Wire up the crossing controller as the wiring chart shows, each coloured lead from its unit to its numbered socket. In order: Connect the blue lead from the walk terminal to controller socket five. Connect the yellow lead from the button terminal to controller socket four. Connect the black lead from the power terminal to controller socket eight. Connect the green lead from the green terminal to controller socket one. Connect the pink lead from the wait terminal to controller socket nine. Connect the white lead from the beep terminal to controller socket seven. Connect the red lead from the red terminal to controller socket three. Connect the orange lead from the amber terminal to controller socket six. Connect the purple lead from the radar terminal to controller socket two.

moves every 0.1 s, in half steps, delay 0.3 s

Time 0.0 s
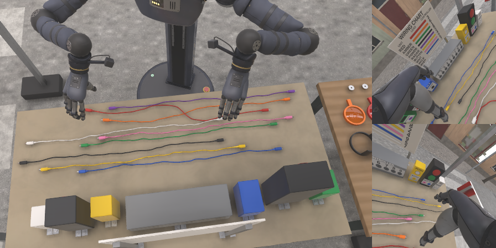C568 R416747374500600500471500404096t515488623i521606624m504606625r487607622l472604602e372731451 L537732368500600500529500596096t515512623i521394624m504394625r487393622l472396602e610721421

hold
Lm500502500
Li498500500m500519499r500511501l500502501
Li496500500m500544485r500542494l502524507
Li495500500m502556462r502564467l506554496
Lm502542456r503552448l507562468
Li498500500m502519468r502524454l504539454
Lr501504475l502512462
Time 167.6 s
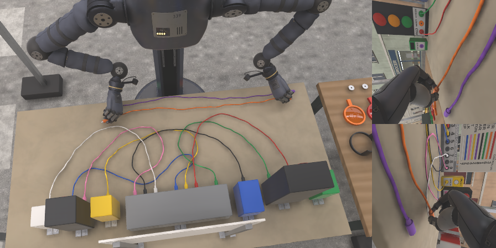C568 R419810385438568460547492412001t514536624i516559625m507544571r490540564l479539557e363750435 L622809411574567496498508600000t511464624i516441625m506456570r490460562l479461556e626714463

R545470434501474506500m500500497l500500498 L482474452493534486500m500500497r500499497l500499498
R553472442499472504500t501514495i502487495m500500497r500501497l500501498 L480478448490534486500
R559474451499470504500t502517494i503485494m500500497l500501498 L480482443489534488500t502487496i501512496m500499497l500499499
R563480463501468506500t502519493i503483493m500500497r500501498l500501498 L479488435491534489500t503485495i502514495r500499499l500499499
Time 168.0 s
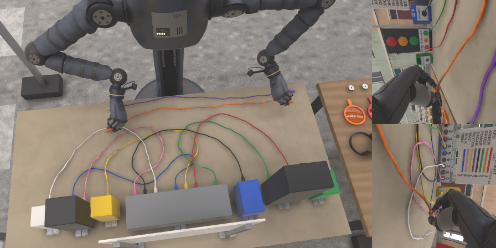C568 R427804370443566451561495421001t513536624i516559625m507544568r490540560l479539554e363748428 L619802402575561476524508597001t514465624i517441625m506456566r490460559l479461553e627706460

R565484471501468506500t503521492i503481492r500501498 L477490429494534491500t503482493i502517493
R569490472499468504500t504523491i503479491m500501498l500501499 L476492424497536493500t504480492i503519492r500499499l500499499
R570494467501468506500r500501499 L475496418502538494500t504478492i503521491r499499499
R568498459502470504500r499501499e528504451 L476498417505536496500t504477491i504522490
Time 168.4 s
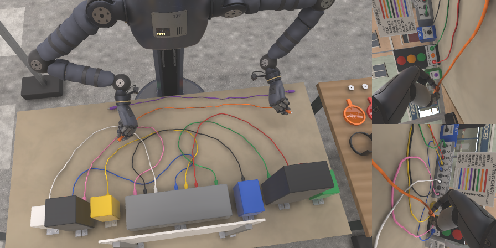C568 R439799361451564441576498435000t512536624i517559625m507544564r490540558l478541552e366750420 L614798390572553455546512588001t513465624i516441625m506455563r490459557l478459552e627708461

R568500449502470504500r499502499 L478502418509534497500r500499499
R565504442504470505500 L480504419514534497500
R559506441504472505500 L482506423516534498500
R551506445505476503500 L486506435516528498500
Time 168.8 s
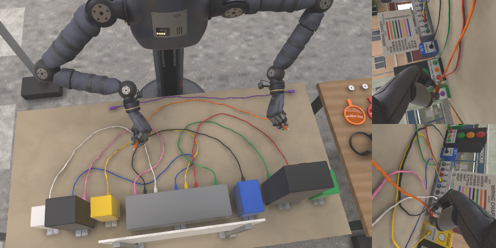C568 R456797351466563430590502457001t512536624i517558625m507545562r490542556l478542551e372753411 L608797369558550436571507570000t513464624i517442625m506455563r490458556l478458551e627712461

R542508451505480503500 L488508446514524497500t508478491
R537508455503480502500 L487506451513524499500
R531508458502482504500 L488506456511522498500t510482493i500518492
R527510460502484504500 L491504460509518497500t510480492i500520491
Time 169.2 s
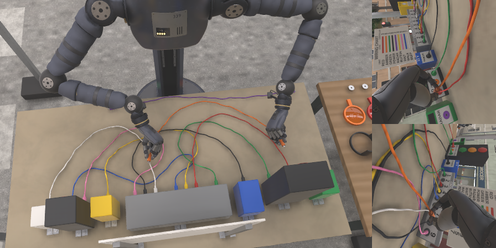C568 R468799340476564427596507474001t512536624i517558625m507545562r490543556l478542551e380752400 L604799355546556431584499554000t510463623i519443625m506455563r490457556l478458551e626722460

R526510462503484502500t505520492i502483493 L494504462508516498500t510482493i500518492
R527510460503482502500t504511496i501491497r500501499l500501499 L497506457509520497500t508481493i501517493
R527514456502476504500t504510497i501492498 L495514451511528495500t505487496i501510497
R527518453502476504500t503511496i501490497 L497514447511528495500t501488496i501509497
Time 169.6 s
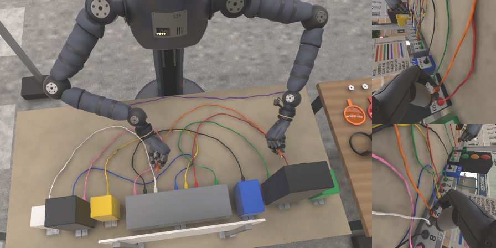C568 R477801329485565425599510489001t512536624i517558625m507545562r490543556l478542551e386750392 L601801344535561429592492538000t513464624i517442625m506455563r490457556l478458551e625724451

R519516457502482504500t502514495i502487495 L500516454508524496500t499489497i501508497
R511514466502488501500t501511496i502489496 L501514462504518498500t499490497
R507510476t501510497i502490497 L500512471t499490497
R503506485l501499501 L499508480
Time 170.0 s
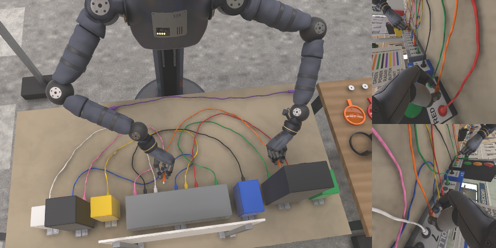C568 R482804320494566425599513504001t514536624i516560625m507545562r490544555l478543550e391745384 L600804335524565428597488521001t517465624i516441625m506455563r490457556l478458551e623727439

Ri501491497 L499504490
hold
hold
hold
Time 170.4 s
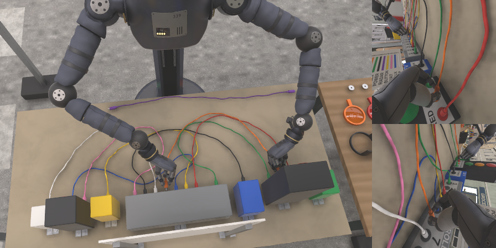C568 R484806314498566425599514509001t513536624i516560625m507545562r490544555l478542550e395742380 L600807328519566428598486513002t516465624i516441625m506455563r490457556l478458551e620732432

Lt499490497i502510497
R498502499 L500498500500502500500
R497504493497502501500 L502498494503510499500
R497504486494502501500 L503498485504516501500e488516478
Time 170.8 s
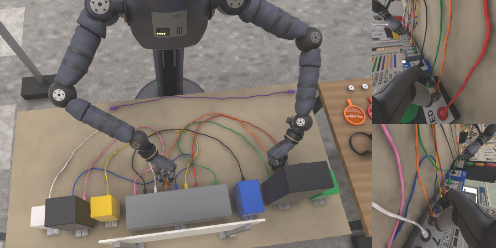C568 R484806314498566425599513509002t513536624i516560625m507545562r490544555l478542551e395742380 L600807327519566427598486513002t516465624i516441625m506455563r490457556l478458551e620732432

R498502484 L505498482504512501500
R502500487 L502502487
R502500487 L501500488t499490497
R502500489t500510497 L501500491
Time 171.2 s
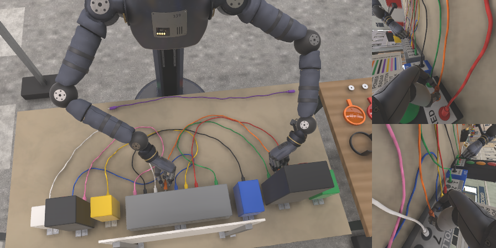C568 R484807313497565424599514508001t513536624i516560625m507545562r490544555l478542551e396743380 L600806326514567427599486506002t514465624i516441625m506455563r490457556l478458551e618733430

R499498490t500511496i502489496 L502498489t499489496i501511496
R497500486t500514495i502487495 L502500487t499486495i502514495
R497502486t500516494i502485494 L502500487t499484494i502516494
Rt501518493i503483493 L501500488t499482494i503518493
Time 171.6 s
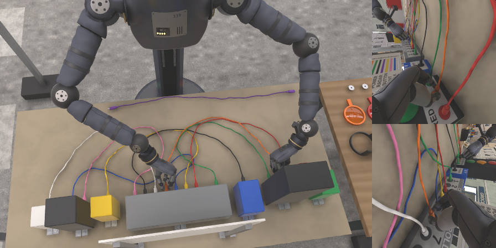C568 R484807310497564424599514508001t513536624i516559625m507545562r490544555l478542551e397742379 L601806323513568428599486504002t515465624i516441625m506455563r490457556l478458551e617734427

Rt501521492i503481493 Lt500480492i504521491
Rt502523491i504479492 Lt500478491i504523490
Ri504479491 Li501522490
hold
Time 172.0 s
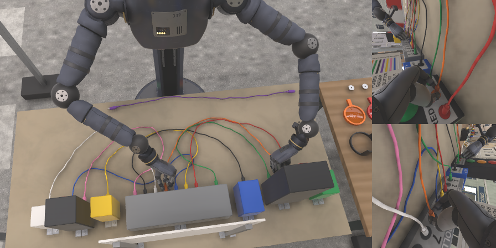C568 R484807310497565424599514508001t513536624i516559625m507545562r490544555l478542551e398742378 L601806323513568428599486504001t515464624i516441625m506455563r490457556l478458551e617735426

R499502490i497480491 Lt503478491
R502504487 L496504488
R504506483t506520492 L496504485
R502502475t510521492 L497504483
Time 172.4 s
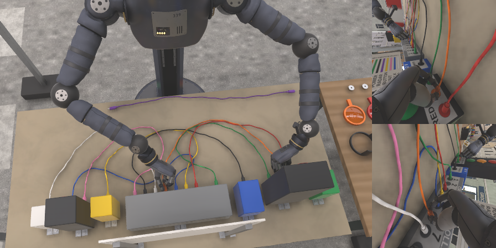C568 R483807309497564423599514508000t511539623i528555624m507545562r490544555l478542551e397742378 L602806323513568428599486505000t512464624i520443625m506455563r490457556l478458551e617735426

hold
Lt505478491
hold
hold
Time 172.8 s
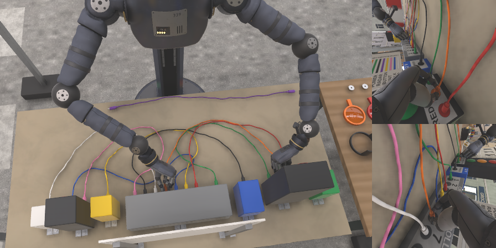C568 R484807309497565424599514508000t511536623i516558625m507545562r490544555l478542551e398741378 L602806323513568428599486505000t512463623i520442625m506455563r490457556l478458551e616735426

R498502492 L498500492
R501502496t505518494i502485494 L501500498t504484494i499518492
R501502496t502506498i501495498 Lt501494498i499506498
Rt500499500i500501500 Lt501501500i501499500
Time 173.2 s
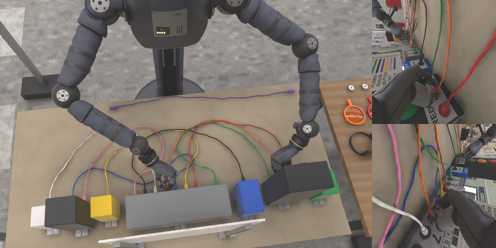C568 R484807309497564424599514508000t511536624i517558625m507545562r490544555l478542551e399741377 L602806323513568428599486504000t513463623i520442625m506455563r490457556l478458551e616735426

Rt501498500i500502500 Lt501502500i502498500
Rt500497500i499503500 L501500496t500503500i501497500
Rt500496500i499503500 Lt500503500i500497500
Rt500497500i500503500
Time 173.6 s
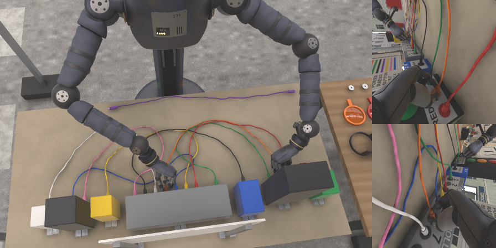C568 R484807309497564424599514508003t511535624i517560625m507545562r490544555l478542551e398742378 L602806323513568428599486504002t513465623i520441625m506455563r490457556l478458551e617735427

Rt501497500i500501500m500499503r500499502l500499501 Lt500502500m500500501r500500501
Rt502498500i499501500m500499506r500496504l501497503 Lt501502500i498499500m500501505r500501502l500501501
R499500502t502498500r500498506l501498505 Lt501502501i497499500m500500506r500502506l501502505
Rm500499505 Lt502502501i497498500m500500506r500501504l500501504
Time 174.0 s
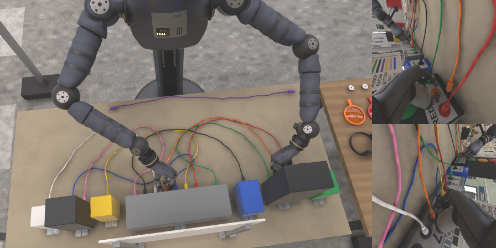C568 R484808308497564424599514508008t511531624i516563625m507545562r490544555l478542551e398742378 L602806322513568428599486504007t513468623i520437625m506455563r490457556l478458551e617735426

Rr500500503l500500503 Li497499500m500500506r500501503l500500505
Rt501500500m500499503r500500502 Lm500501505r500502503l500501504
R501498503i500501501r500499503l500500502 Lr500502504
R498498513503498499500t502500501m499500502r500500502 Li499500500m500500502l501501503
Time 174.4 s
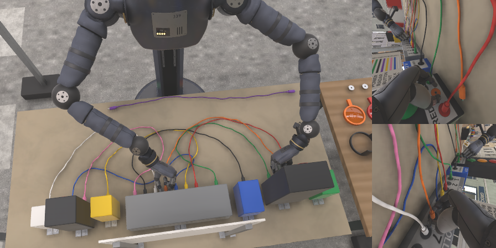C568 R484807308497564424599514508010t513529624i515564625m507543569r490541561l479539556e398742378 L602806322513568428599486504010t514471624i517436625m506456569r490459561l478460555e617735427

R499498523504496501500i500501500m499500502r500500502l501500502
R498496525506496502500m500500502r500500502 Lr500499501
R498496521506498499500m500500502 Lr500499501
R499498512m500501502l500500501
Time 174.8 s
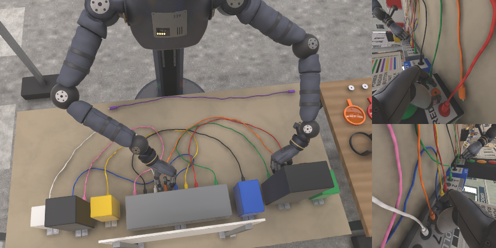C568 R484807310498565424599514509010t514529624i515565626m506543571r490540564l478539558e398741378 L602806322513568428599486504010t515471624i516435625m506457574r490461564l479461559e617735427

R499500504502500501500
hold
Rt500504499i500497500
Ri500496500
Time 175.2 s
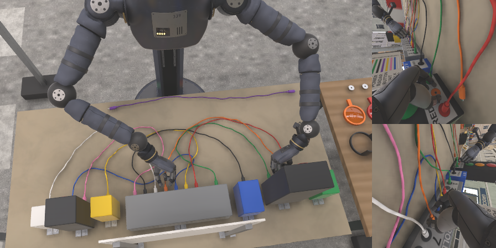C568 R484807314499567426598513511010t515529625i515565625m506543573r490540566l479539559e395740378 L602806322513568428599486504010t515471624i515435625m506456574r490460565l479461560e617735427

Rt500504500
Rt500503499i500498499
Rt501508498i501494498m500500498r500500498l500500498
Rt500501500i500498500m500500499r500499500l501500500
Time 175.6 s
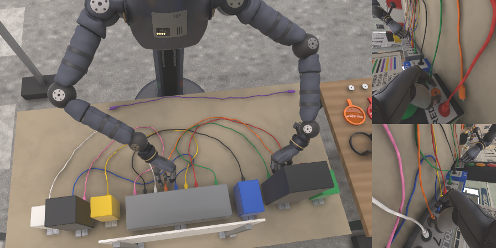C568 R484807314499568426598514511007t515531624i515563625m506543574r490540566l479539559e396739378 L602806322513568428599486504010t515471624i515435625m506456574r490460566l479461560e617735427

Rt500505499i501494499m500500498r500500499l501500499
Rt500508497i501491497m500500497r500500497l501500498
Rt500508497i501492497r500500497
Rt501510497i501491497m500500497r500500497l501500497
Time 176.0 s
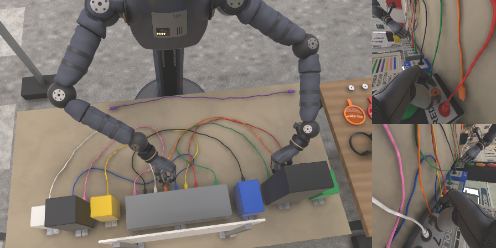C568 R484807314499568426598514511000t516536623i516559624m506544573r490540565l479539559e396739378 L602806322513568428599486504010t515471624i515435625m506456574r490460566l479461560e617735427

Rt501510497m500500497r500500497
Rm500500497l500500498
R500500500t501511497i502491497m500500497r500500497l500500498
R501500498i502490496m500500497l500500498
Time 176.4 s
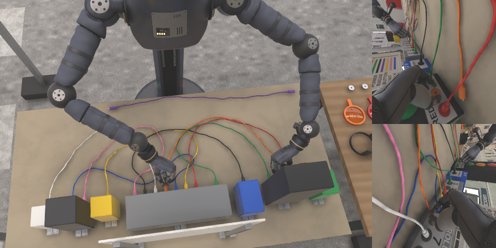C568 R484807314499568426598514511000t516538623i516555624m506544570r490540562l479539556e396739378 L602806322513568428599486504010t515471624i515435625m506456574r490460566l479461560e617735427

R501500496t501511496m500500497r500501497l500501498
R499500494t501512496m500500497l500501498
R498500492
R499498487m500501498r500501499l500501499
R498498482
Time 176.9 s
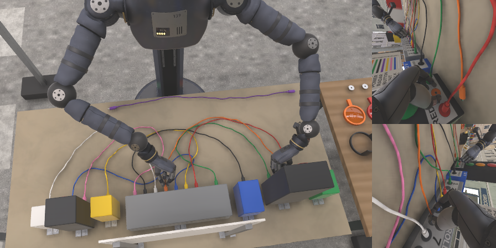C568 R484807314499568426598514511000t516539623i517555624m506544566r490540559l479539553e396739378 L602806322513568428599486504010t515471624i515435625m506456574r490460566l479461560e617735427

R497498476i501489496r499501499l500501499
R497496469r499501499l500501499
R496498466t499511496e508482488
Rr500502499e509486489
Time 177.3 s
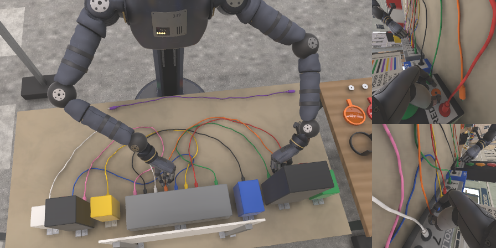C568 R484807313499568427598514511000t517539623i517555624m507545563r490541557l478541551e396739377 L602806323513568428599486504010t515471624i515435625m506456574r490460566l479461560e617735427

R497504483
R499506494t496507498i501493498r500501500
R499506497t496502499i500497499m500500502r500499502l501499502
Rm500499503r500499503l501499503
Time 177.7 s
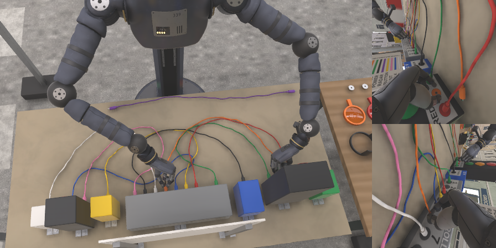C568 R484806312499568427598514512000t520540623i516555624m507545563r490543556l478542551e397736376 L602806323513568428599486504010t515471624i515435625m506456574r490460566l479461560e617735427

Rt497503499m500499504r500499503
Rr500499502l500499502
Rm500500502r500499502l501500501 L499500502
R499502497t499501499i500501500m500500502l500500502 L497496515500498500500
